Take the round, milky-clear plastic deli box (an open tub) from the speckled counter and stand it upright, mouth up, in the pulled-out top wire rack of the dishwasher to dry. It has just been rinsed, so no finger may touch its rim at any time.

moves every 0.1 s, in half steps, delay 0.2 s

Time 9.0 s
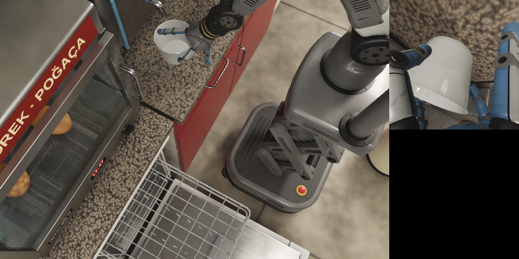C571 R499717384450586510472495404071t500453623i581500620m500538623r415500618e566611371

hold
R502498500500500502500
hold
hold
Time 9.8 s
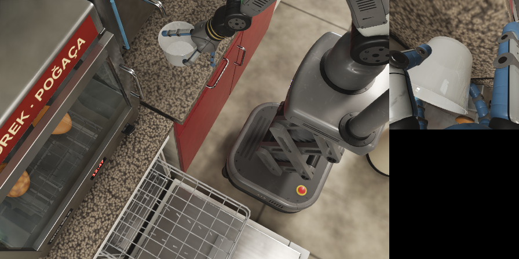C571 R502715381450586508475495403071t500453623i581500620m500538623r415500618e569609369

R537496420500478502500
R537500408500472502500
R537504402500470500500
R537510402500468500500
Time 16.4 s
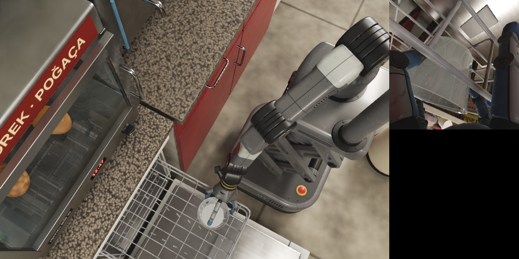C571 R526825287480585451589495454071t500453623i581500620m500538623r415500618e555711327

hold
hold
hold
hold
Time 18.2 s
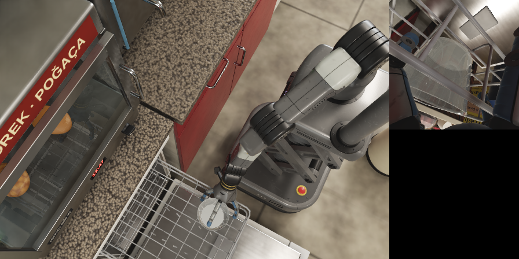C571 R526827287480585451589495454116t500435623i594500610m500565623r405500609e555713327

R508464518i502500498
R509450523500502500500i502500498
R511438525500504500500
R511426525
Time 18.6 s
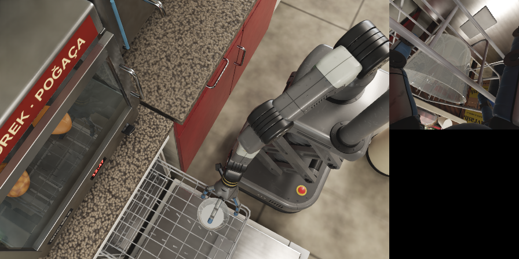C571 R527821290479585451589495454116t500435623i594500611m500565623r404500609e552708327

R511416525500502500500i502500498
R510416521
R509424516500502500500
R506434512i502500498
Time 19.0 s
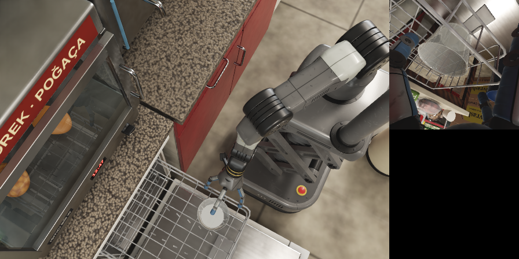C571 R529805295478585451587495452116t500435623i593500612m500565623r404500609e547691326

R505452507
R503476505i502500498
Ri504500496
R500498500
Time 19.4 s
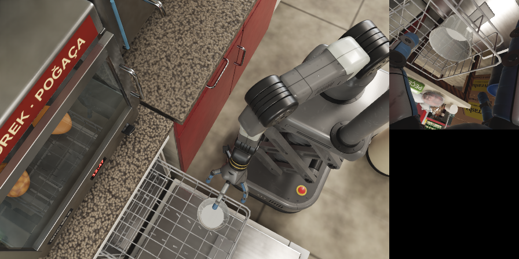C571 R530792297478585452587495451116t500435623i592500613m500565623r404500609e547677327

hold
hold
hold
hold
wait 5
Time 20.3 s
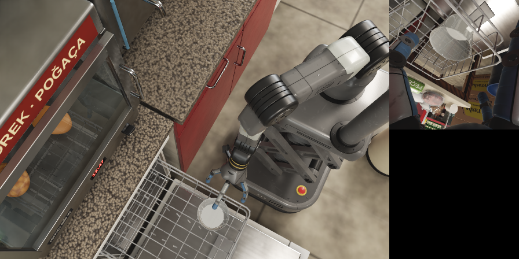C571 R530792297478585452587495451116t500435623i592500612m500565623r404500609e547676327

hold
hold
hold
hold
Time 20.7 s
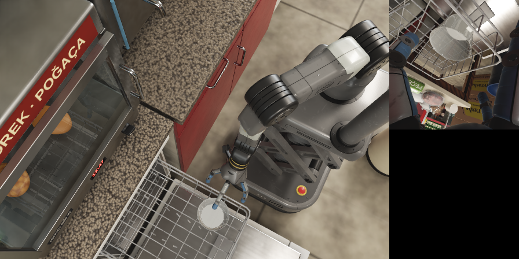C571 R530792297478585452587495451116t500435623i592500612m500565623r404500609e547676327

hold
hold
hold
hold
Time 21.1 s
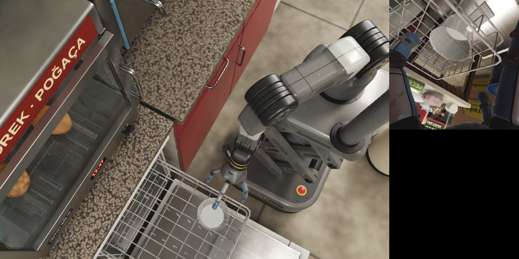C571 R530792297478585452587495451116t500435623i592500612m500565623r404500609e547676327

done
